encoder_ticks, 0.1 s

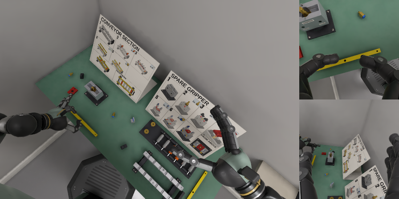R joints -15 45 46 130 -66 37 136, 416 -260 496, 43 90 -7, 87 -39 29, 126, tips 0 -75 145, 23 74 147, 0 74 147, -23 74 147. L joints -29 11 10 139 -68 -59 123, 359 175 147, 51 -25 -82, -61 -78 -14, 31, tips 0 25 129, 23 -102 129, 0 -23 131, -23 -103 129. Torso joints 922. Base. Camera 283 -140 888, 38 6 -92, 40 -91 11
1880,2561,2567,3523,1296,2465,3592,126,0,-75,145,23,74,147,0,74,147,-23,74,147,1721,2171,2163,3627,1277,1379,3453,31,0,25,129,23,-102,129,0,-23,131,-23,-103,129,922,0,0,2048

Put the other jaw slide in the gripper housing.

1880,2561,2567,3524,1296,2465,3593,126,0,-75,145,23,74,147,0,74,147,-23,74,147,1723,2143,2037,3620,1401,1263,3379,31,0,25,129,23,-102,130,0,-23,131,-23,-103,129,922,0,0,2048
